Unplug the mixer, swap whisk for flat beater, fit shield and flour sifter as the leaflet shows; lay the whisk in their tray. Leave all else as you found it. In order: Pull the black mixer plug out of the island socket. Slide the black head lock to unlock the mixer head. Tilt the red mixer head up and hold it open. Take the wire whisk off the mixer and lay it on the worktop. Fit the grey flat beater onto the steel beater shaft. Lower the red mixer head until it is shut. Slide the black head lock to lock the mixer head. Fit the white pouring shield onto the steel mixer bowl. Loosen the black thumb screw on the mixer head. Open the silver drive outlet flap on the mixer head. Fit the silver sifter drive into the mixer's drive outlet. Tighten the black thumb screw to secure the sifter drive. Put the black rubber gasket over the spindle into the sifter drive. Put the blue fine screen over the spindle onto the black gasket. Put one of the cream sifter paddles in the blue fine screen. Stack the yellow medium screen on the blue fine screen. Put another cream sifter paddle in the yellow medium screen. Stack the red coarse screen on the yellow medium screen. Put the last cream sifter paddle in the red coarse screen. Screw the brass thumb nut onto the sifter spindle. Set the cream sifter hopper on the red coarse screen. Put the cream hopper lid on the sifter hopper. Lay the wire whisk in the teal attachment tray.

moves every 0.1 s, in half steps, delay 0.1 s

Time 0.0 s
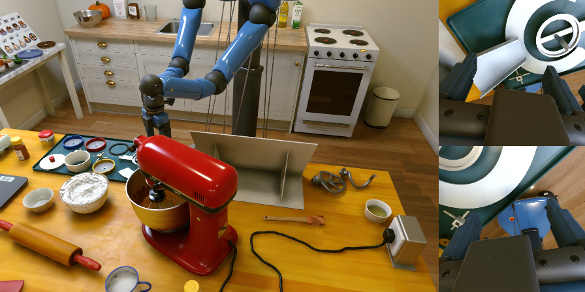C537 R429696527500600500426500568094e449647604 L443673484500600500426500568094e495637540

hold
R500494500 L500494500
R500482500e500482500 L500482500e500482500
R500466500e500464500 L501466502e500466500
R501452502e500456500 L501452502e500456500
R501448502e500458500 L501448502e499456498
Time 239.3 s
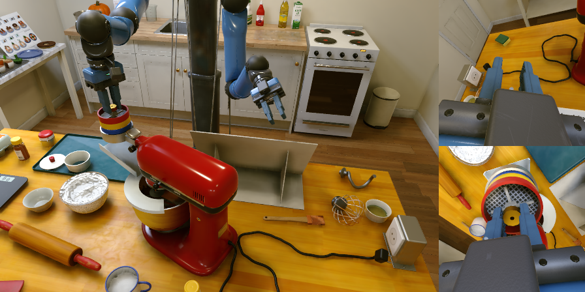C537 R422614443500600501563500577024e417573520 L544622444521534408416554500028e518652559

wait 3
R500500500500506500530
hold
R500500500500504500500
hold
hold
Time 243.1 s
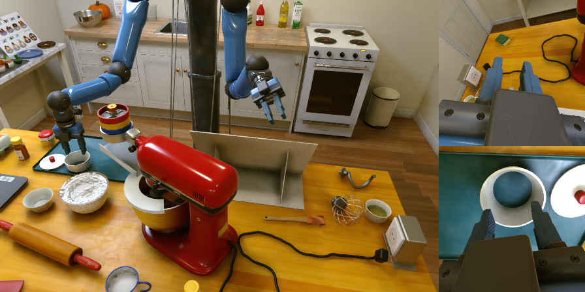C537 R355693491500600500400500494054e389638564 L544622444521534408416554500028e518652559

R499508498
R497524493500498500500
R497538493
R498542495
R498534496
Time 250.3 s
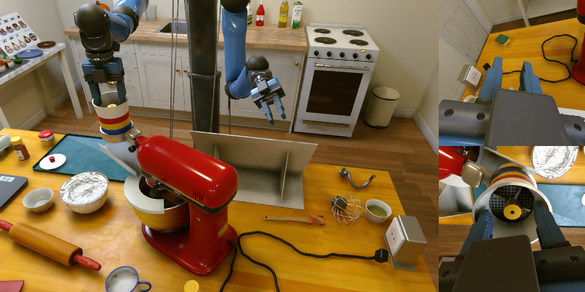C537 R422610443500600500400500493060e417571520 L544622444521534408416554500028e518652559

hold
R501500502500500500490
R501500502500500500490
R501500502500500500490
R500498500500500500482
hold
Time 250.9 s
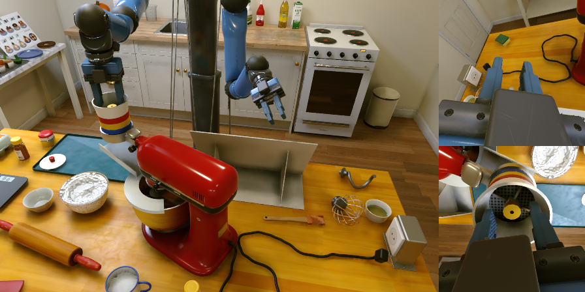C537 R422610443500600500400500494050e417571520 L544622444521534408416554500028e518652559

hold
hold
hold
hold
hold
R501488502
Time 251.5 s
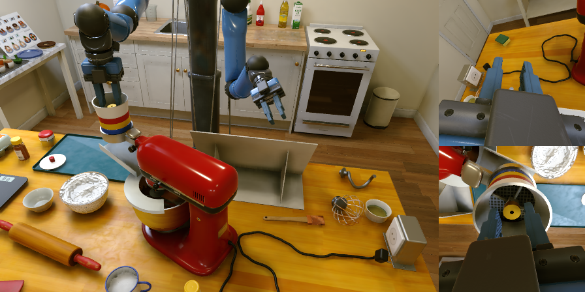C537 R422610443500600500400500493035e417571520 L544622444521534408416554500028e518652559

R501468502
R481452496497500497500
R446446487489500494500
R413466486485500491500
R387502491485500491500
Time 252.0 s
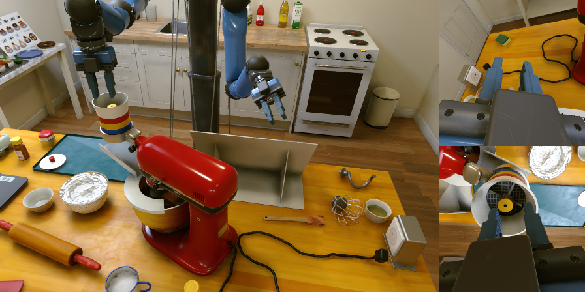C537 R415600441503600495400502493035e410568520 L545622444521534408416554500028e518652559

R376536502486500493500
R381556513487500495500
R393566526488500499500
R404574536488500499500
R414580547490500498500
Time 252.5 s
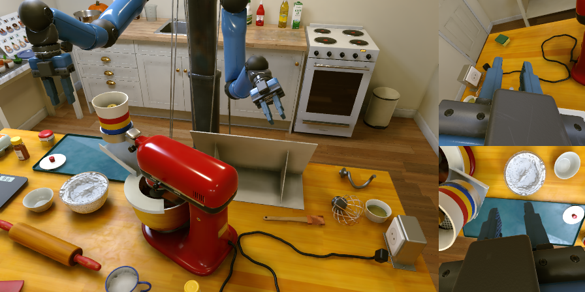C537 R383613444508598482400507493035e392592526 L544622444521534408416554501028e518652558

R419584554491498500500
R423588558491498500500
R427590563491498500500
R430588564491500500500
R433586565491500500500
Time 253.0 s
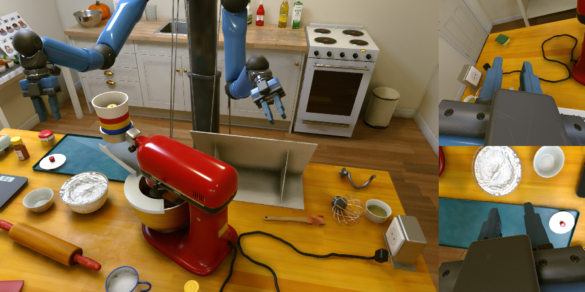C537 R362637459509596474401507491035e383617543 L544622444521534408416554501028e518652558

R434586569491500500500
R434586569489500500500
R432586569487500501500
R432586569487502501500
R434588569486504502500
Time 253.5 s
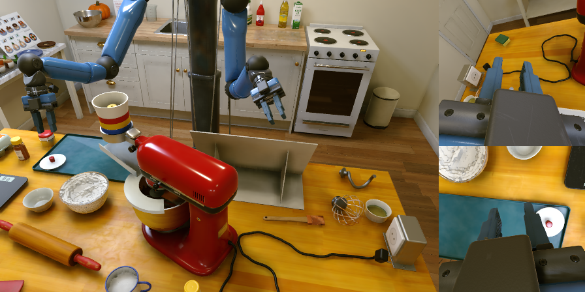C537 R343661477510593464401506490035e379634563 L544622444521534408416554501028e518652558

R436590568484504503500
R442594563485504505500
R449602558483504505500
R463594545483504505500
R479570527487502506500
